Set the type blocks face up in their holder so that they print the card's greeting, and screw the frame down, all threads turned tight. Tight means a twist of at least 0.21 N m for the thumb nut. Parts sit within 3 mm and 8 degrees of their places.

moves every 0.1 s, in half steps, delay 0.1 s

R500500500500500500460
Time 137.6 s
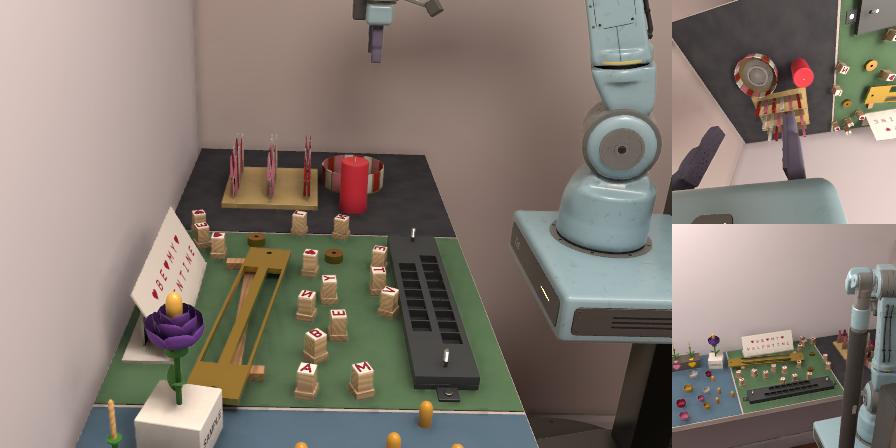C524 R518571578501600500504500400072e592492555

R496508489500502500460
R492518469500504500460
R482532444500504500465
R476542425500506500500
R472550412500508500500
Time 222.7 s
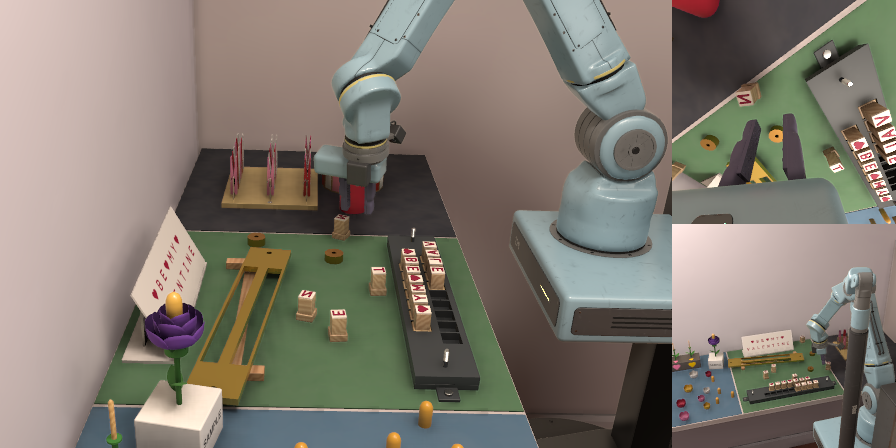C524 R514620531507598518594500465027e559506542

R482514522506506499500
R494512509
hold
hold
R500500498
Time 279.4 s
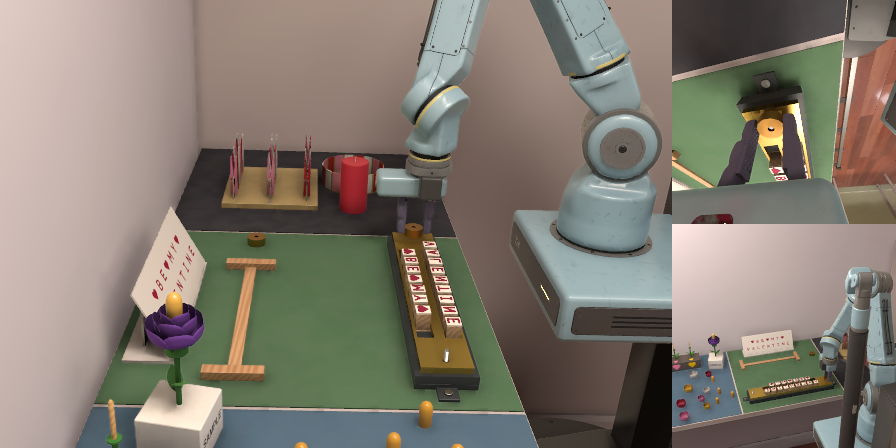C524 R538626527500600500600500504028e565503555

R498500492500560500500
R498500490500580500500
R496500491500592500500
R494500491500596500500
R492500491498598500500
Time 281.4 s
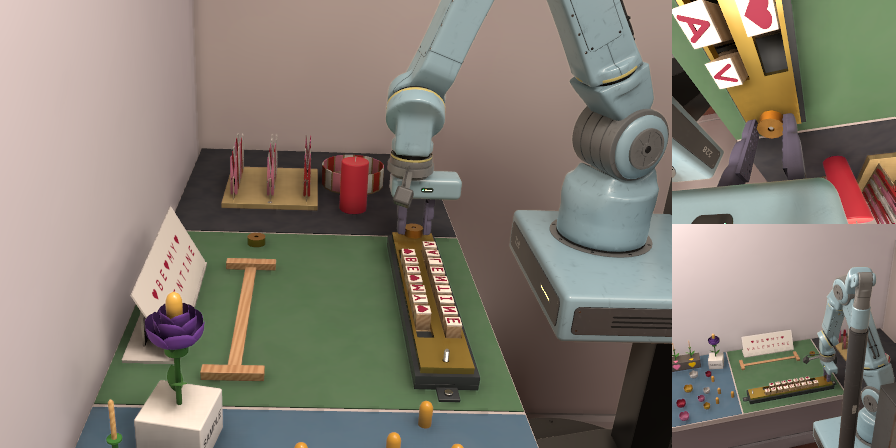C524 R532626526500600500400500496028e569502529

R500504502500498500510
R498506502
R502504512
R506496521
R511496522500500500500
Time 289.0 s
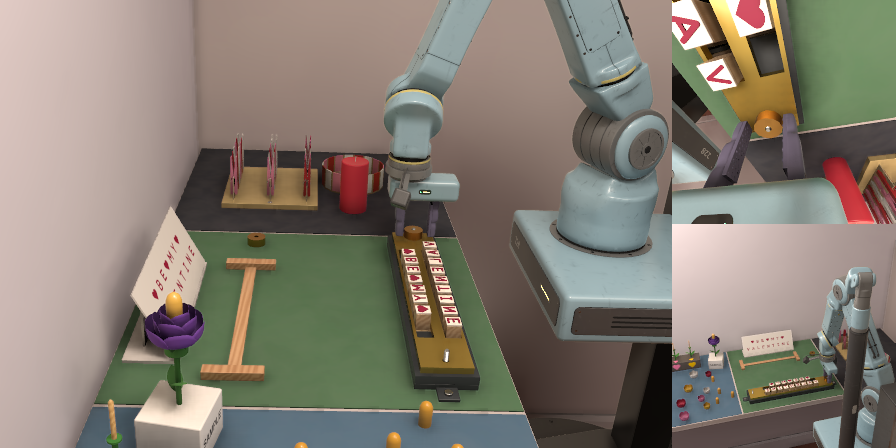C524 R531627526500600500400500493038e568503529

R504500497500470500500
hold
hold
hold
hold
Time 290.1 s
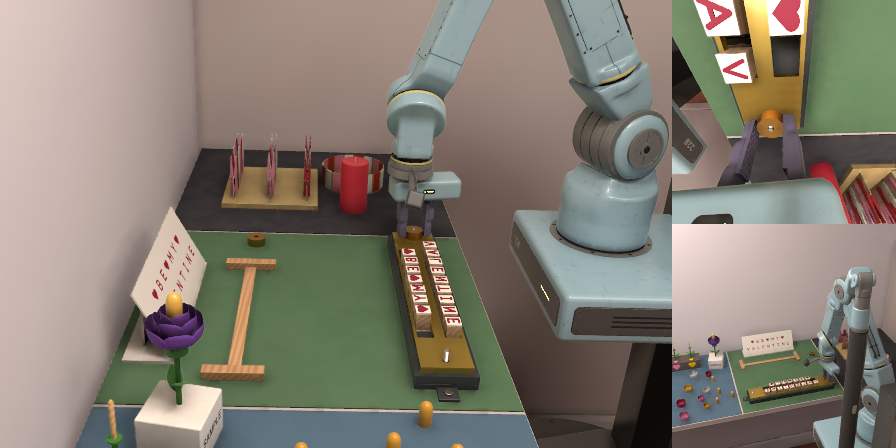C524 R532627526500600500402500478028e568503530

hold
R500500500500502500510
hold
hold
hold
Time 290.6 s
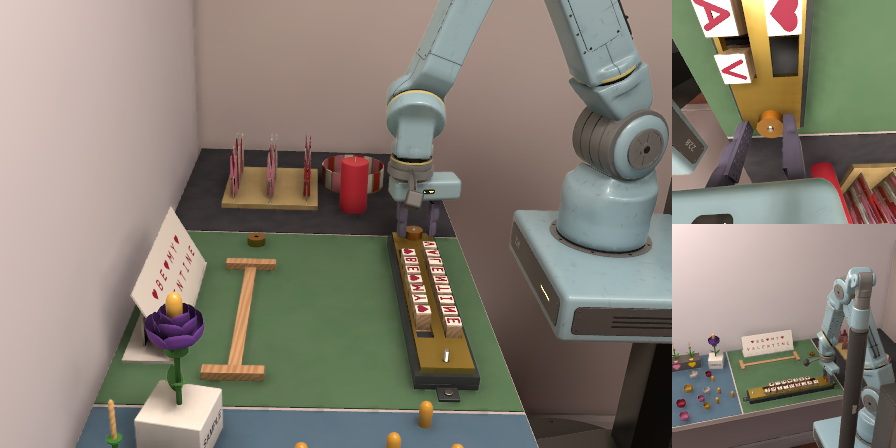C524 R532627526500600500402500479038e568503530

R500488500
R496468501
R479460498500488502500
R454468497500468500500
R430480496500450500500
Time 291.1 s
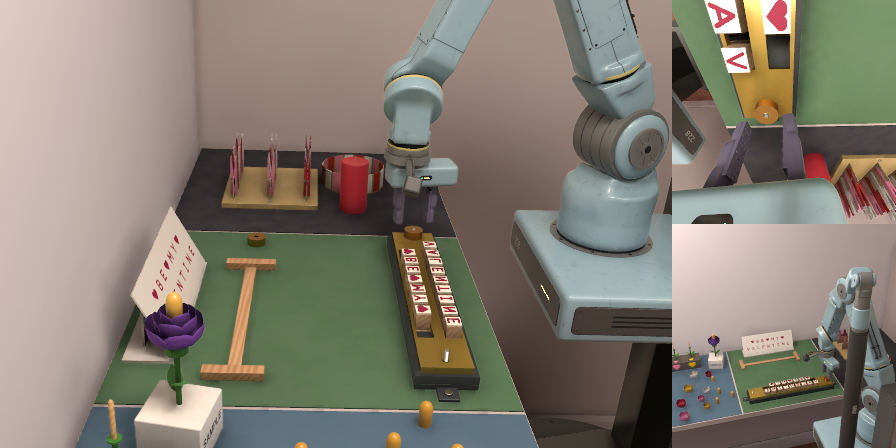C524 R528621525500600500404500473038e572500531

R409492496500440500500
R401500496500436500500e439532523
R395502497500432500500
R398500499500432500500
R399500496500432502500
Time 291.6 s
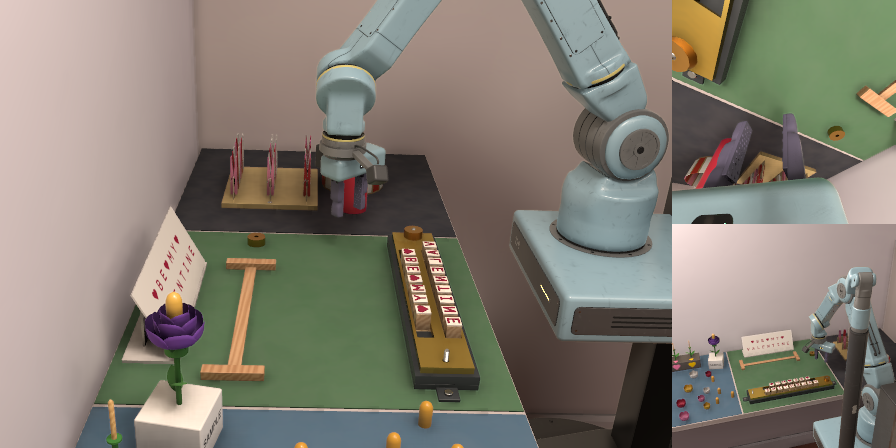C524 R503619525501600500435500424038e559507536

R400502498500432502500
R402504500500434500500
R414512499500440500500
R431524502500446502500
R457532501500462502500
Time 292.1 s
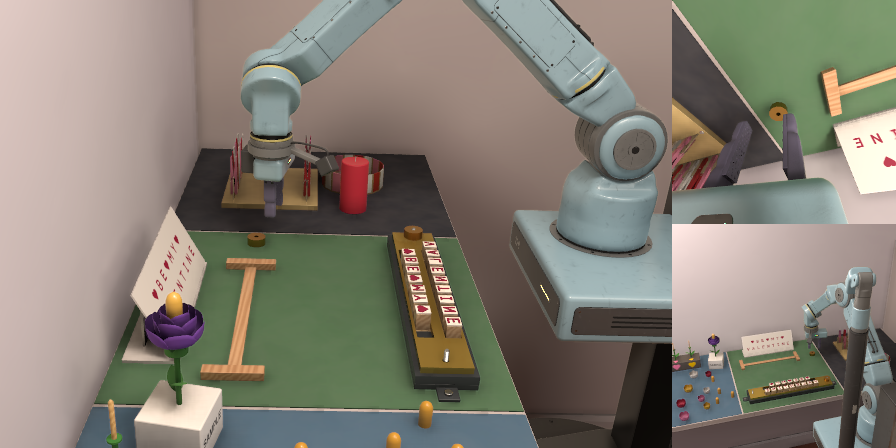C524 R477621524501600500491500400038e542521541

R482534500500482502500
R496528499
R502518500500500500500
hold
R500502500
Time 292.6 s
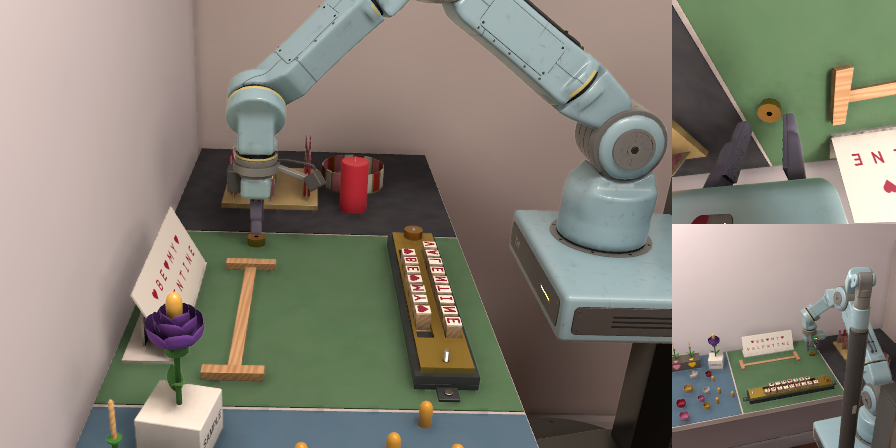C524 R473628524500600500504500400038e536528542

hold
hold
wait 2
R502518500500494500500
R502532500500488500500
R501530504
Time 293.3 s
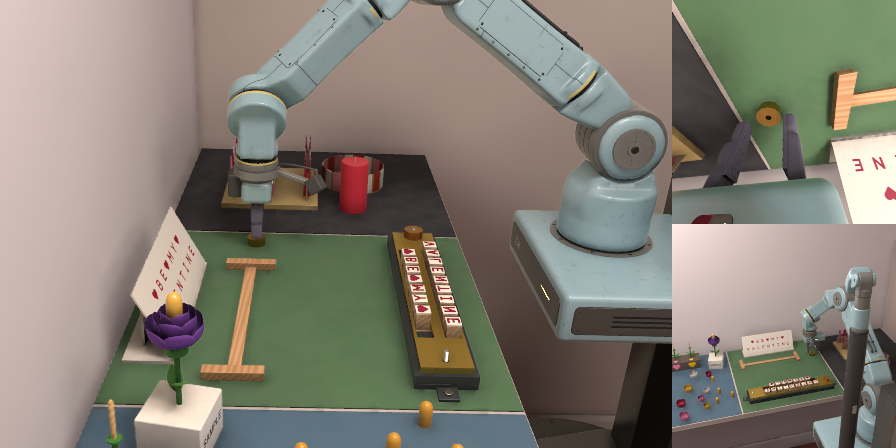C524 R474631524500600500507500400038e536528542

R499520506500496500483
hold
R500504502
hold
R500500500
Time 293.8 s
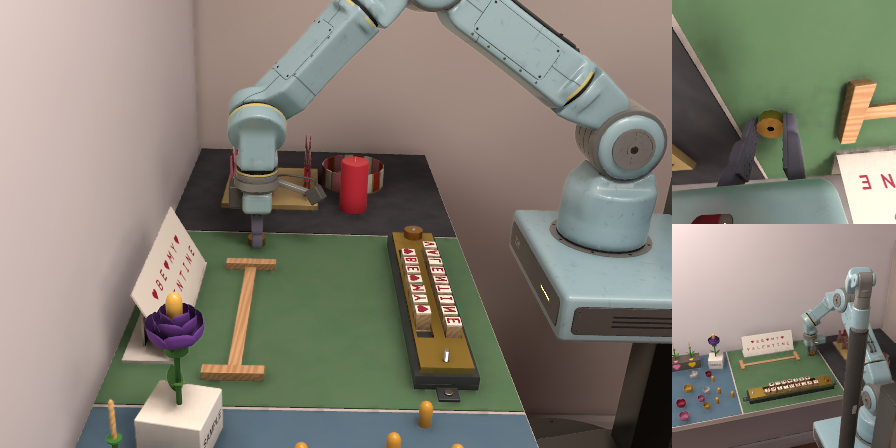C524 R474635525500600500510500400028e534531543

hold
R500496500
R500474500500500500490
R502448498
R509428492500492500500
R516424480500482500500
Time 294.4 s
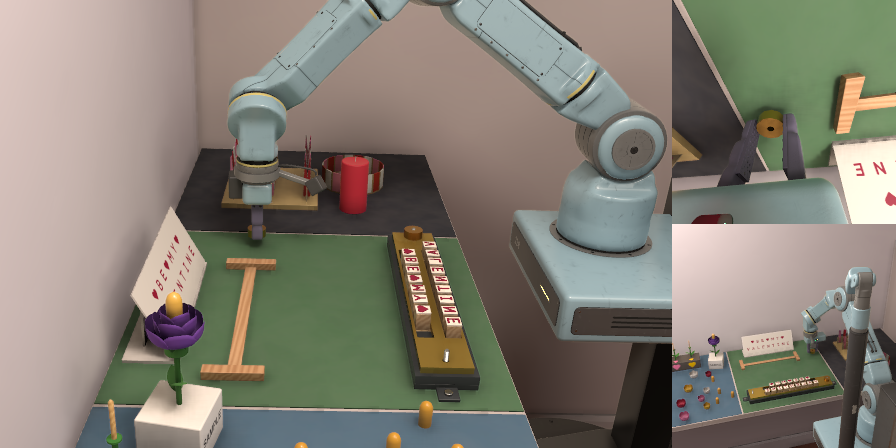C524 R474629525500600500510500400028e536528543

R536440458500470500500
R556462433500460500500
R567486417500456500500
R575496407500454500500
R577500407500454500500
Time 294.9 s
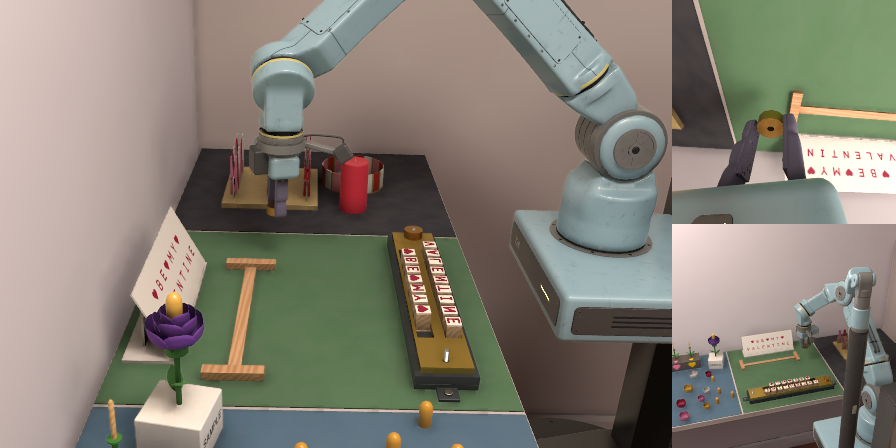C524 R485616511500600500539500408028e546517539

R577500407500454498500
R573500409500454498500e518490470
R577500407500454500500e517492466
R575500407500454500500e519494461
R575500407500454500500e516498458
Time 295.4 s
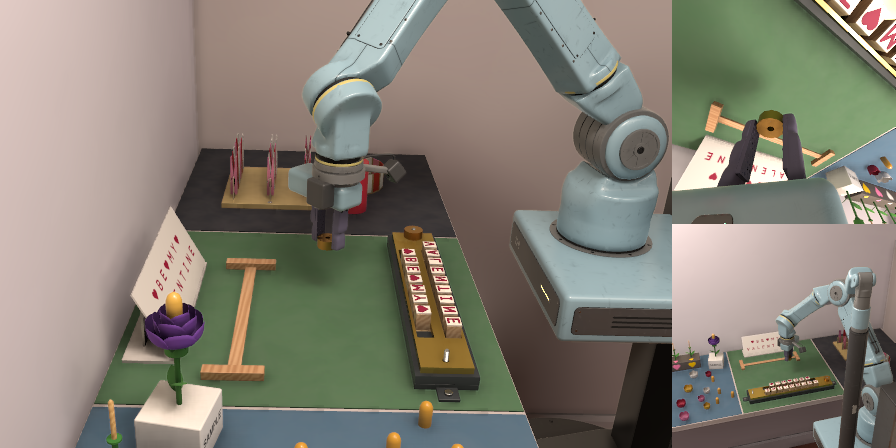C524 R506616486500600500575500434028e552513530

R575500407500454500500
R575500409500454500500
R573500409500454500500
R571500410500454500500
R568500415500456500500
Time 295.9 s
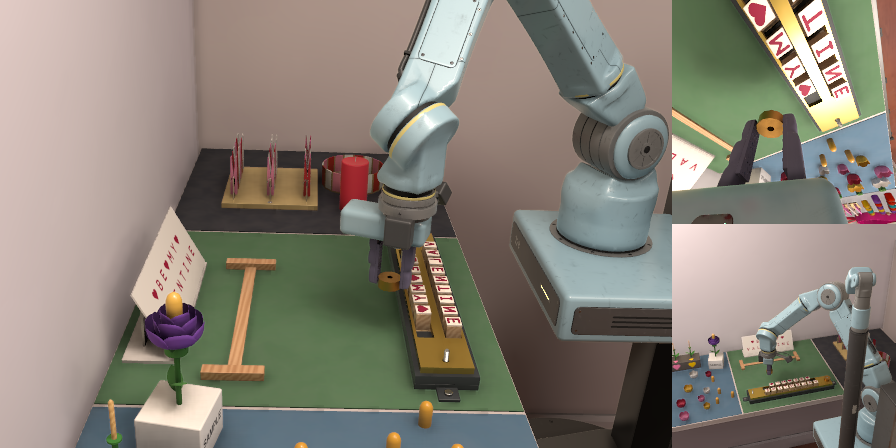C524 R527616460500600500596500472028e557514517

R562502424500460500500
R547504441500470500500
R529506463500484500500
R513508483
R503506495
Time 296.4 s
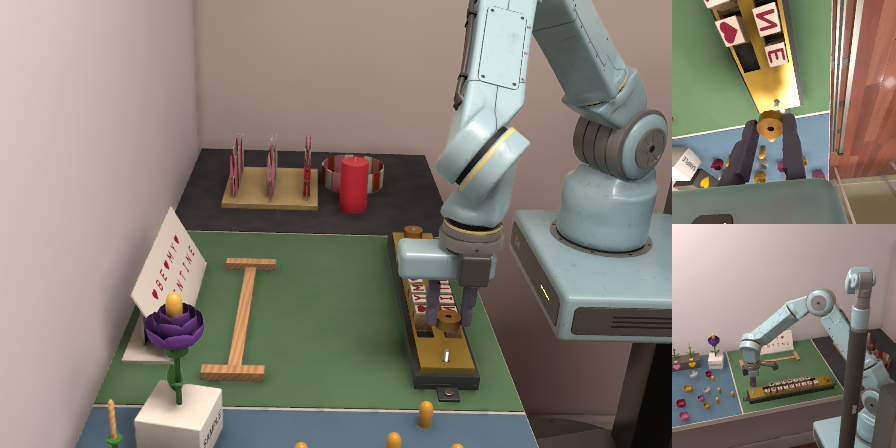C524 R541617442500600501600500504028e559517506

hold
R500502500
hold
hold
hold
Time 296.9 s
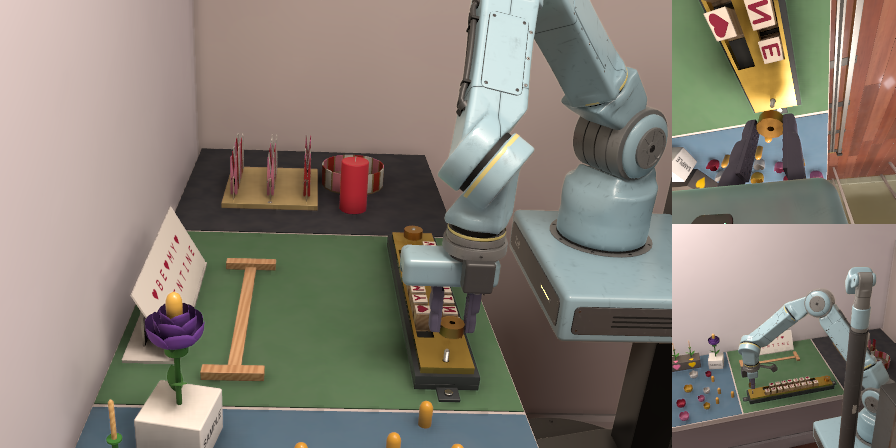C524 R542618442500600500600500504028e559518505

R498502500
R498506500
R500510500
R500510502
R498510502
R498512500
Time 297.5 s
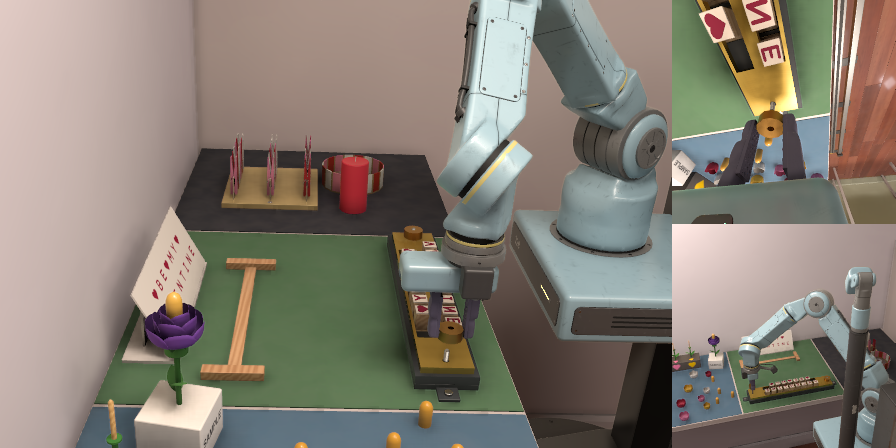C524 R541620442500600500600500504028e558519505

R500512500
R500510500
R498510500
R498512500
R500512500
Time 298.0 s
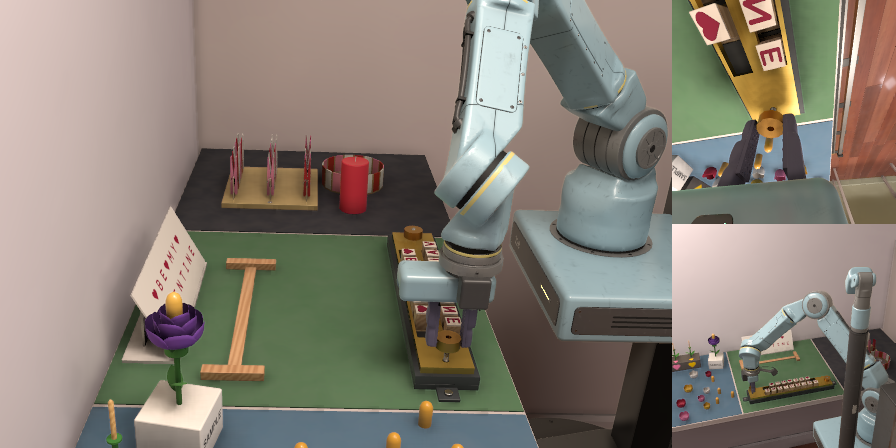C524 R541623442500600500600500504028e557520504

R500510500
R500510500
R500510500
R500512500
R500508500
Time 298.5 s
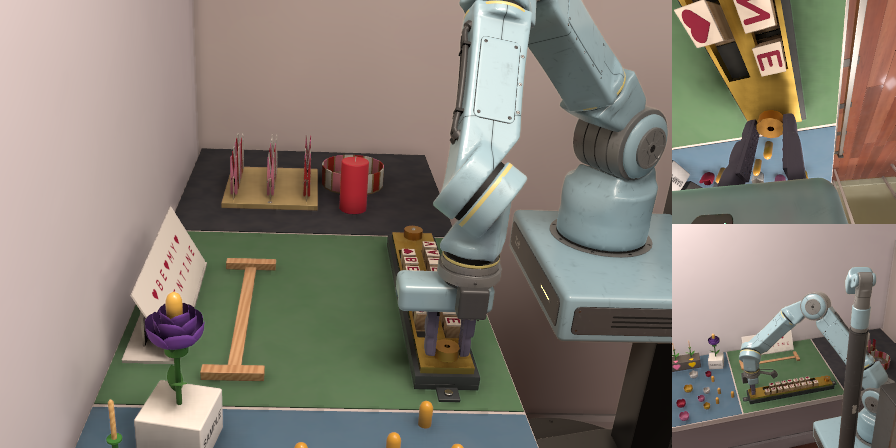C524 R541626442500600501600500504028e556522502

hold
R500500500
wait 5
R499500496500528500500
R498502492498560500500
R496502491498578500500
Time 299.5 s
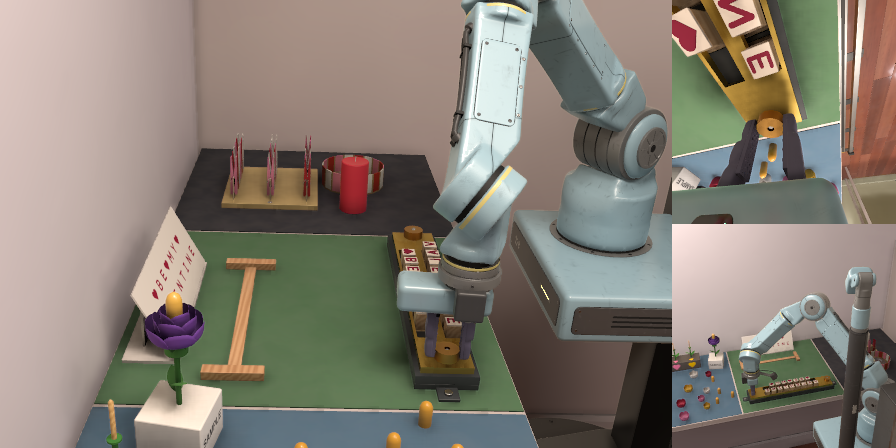C524 R541627442500600500599500488028e557522501

R494502491500592500500
R492502491500596500500
R491500494500598500500
R489500496498596500500
R487500497498598500500
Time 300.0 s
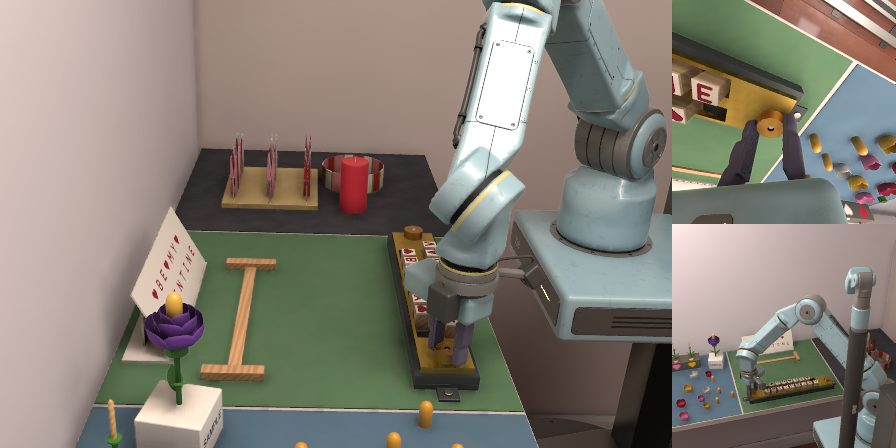C524 R540627439500600500554500416028e563521495

R488500500500598498500
R488500502500594498500
R491500504500570500500
R493500506500546500500
R495500505500534500500
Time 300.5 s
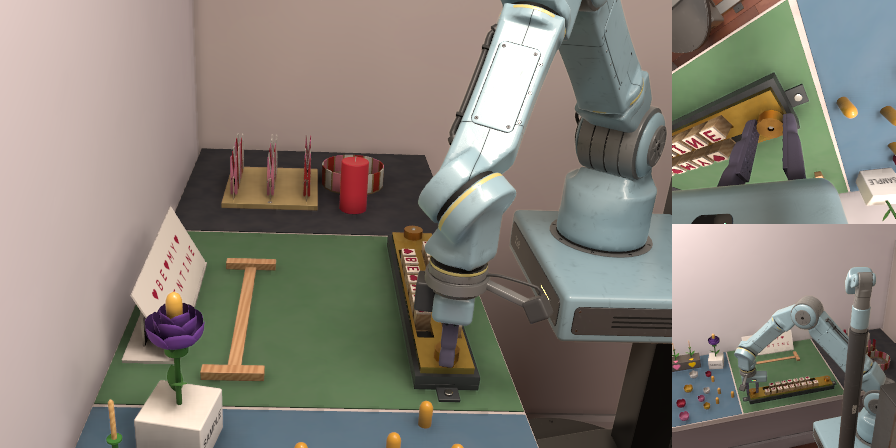C524 R537627438500600500479500402028e569521490

R495500505500532500500
R495500505500532500500
R495500507500538500500
R494500509498560500500
R492500512498584500500
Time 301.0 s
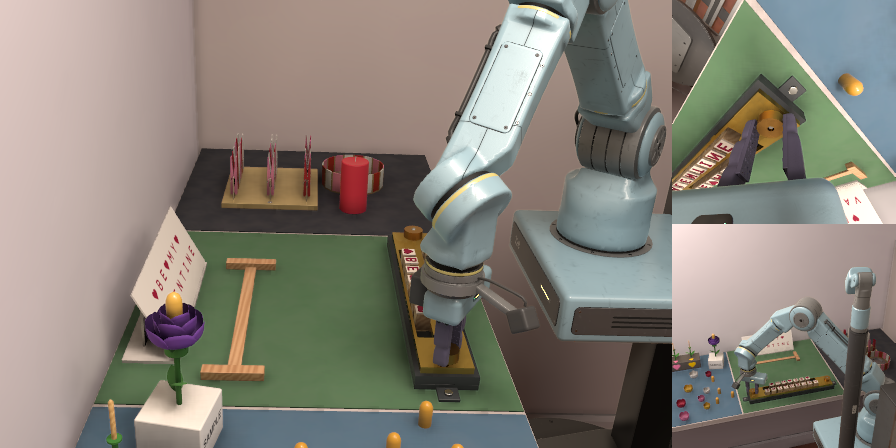C524 R536627439500600500445500416028e572521488

R495500513500594500500
R495500515500596500500e520500488
R499500515500586500500
R500500512500570500500
R502500510500540500500
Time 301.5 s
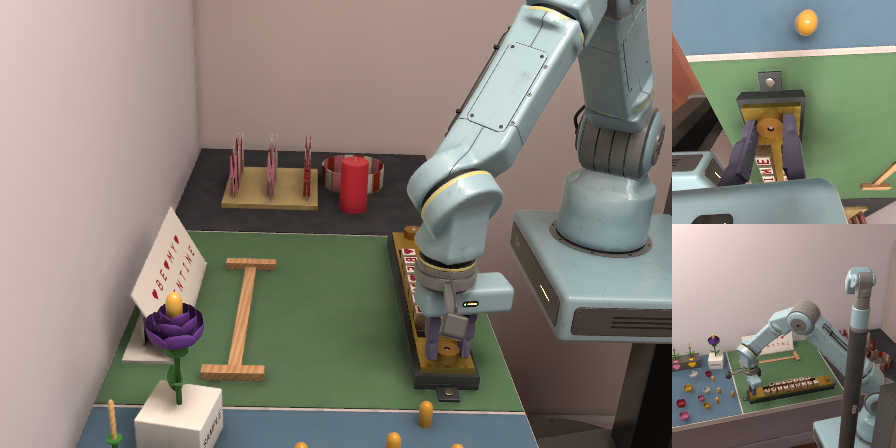C524 R534627441500600500401500485028e577521485

hold
hold
R500504502500498500510
R500506502
R502502510
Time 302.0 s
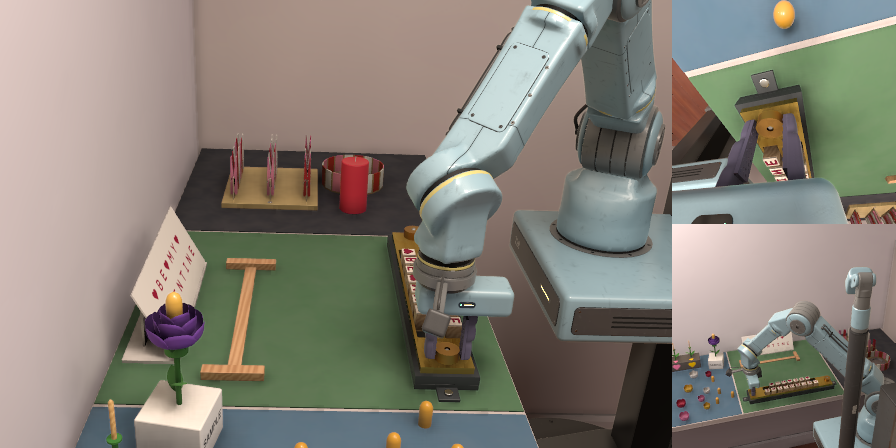C524 R534627442500600500400500497033e579521484

R506496519
R513496524
R521498520
R529498510
R533498501
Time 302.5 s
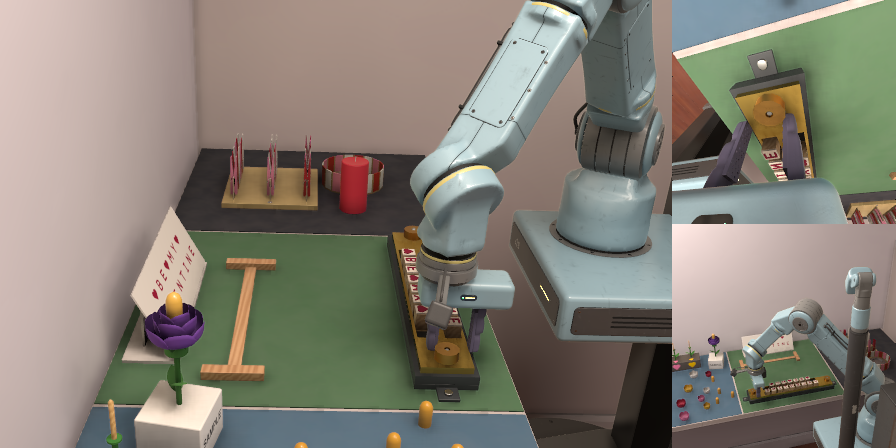C524 R536627447499600500400499497038e579519486

R533498493500498498500
R528498488
R521498481
R515498472
R505498466
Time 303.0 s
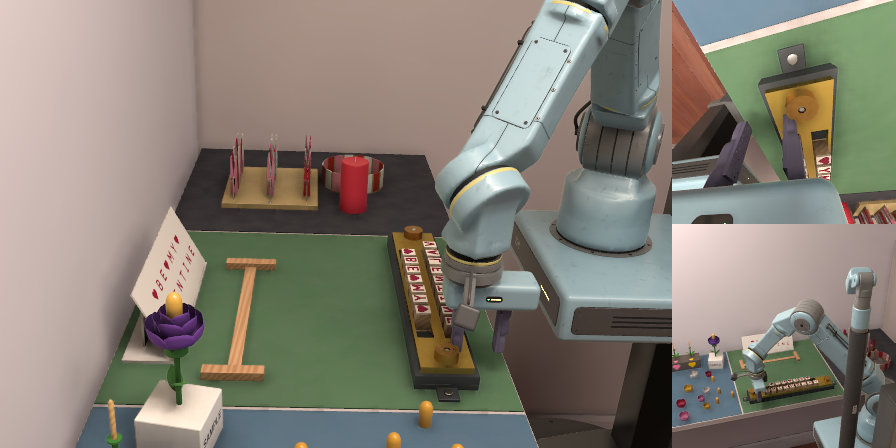C524 R543627446500600501400500497038e583517485

R499498467
R494498471
R488498472
R480498480
R473498489
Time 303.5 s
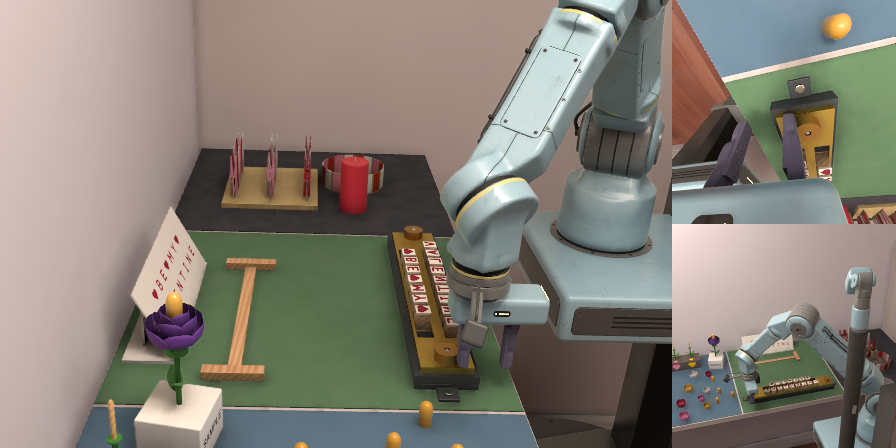C524 R543627438500600500400500496038e584520482

R471498496
R470498502
R471500510
R477500519
R487500527
